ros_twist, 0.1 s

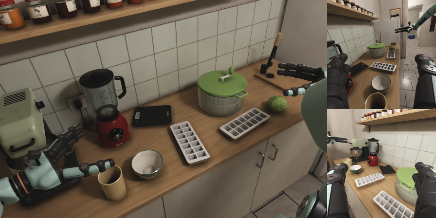R 445 -502 338, 70 71 -7, 71 -70 0, 152, tips 0 -92 177, 15 90 178, -15 90 178. L 520 243 334, 25 -97 -7, -97 -24 -5, 152, tips 0 92 177, 15 -91 178, -15 -91 178. Camera -21 238 806, 73 -33 -59, -47 -88 -9

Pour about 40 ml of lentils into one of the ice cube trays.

right_twist: {linear: {x: 0.000, y: -0.001, z: 0.002}, angular: {x: 0.00, y: 0.00, z: 0.00}}
right_gripper: {position: 0.152}
right_thumb: {thumb_x: 0.000, thumb_y: 0.000, thumb_z: 0.000}
right_index: {index_x: 0.000, index_y: 0.000, index_z: 0.000}
right_middle: {middle_x: 0.000, middle_y: 0.000, middle_z: 0.000}
left_twist: {linear: {x: 0.000, y: 0.000, z: 0.000}, angular: {x: 0.00, y: 0.00, z: 0.00}}
left_gripper: {position: 0.152}
left_thumb: {thumb_x: 0.000, thumb_y: 0.000, thumb_z: 0.000}
left_index: {index_x: 0.000, index_y: 0.000, index_z: 0.000}
left_middle: {middle_x: 0.000, middle_y: 0.000, middle_z: 0.000}
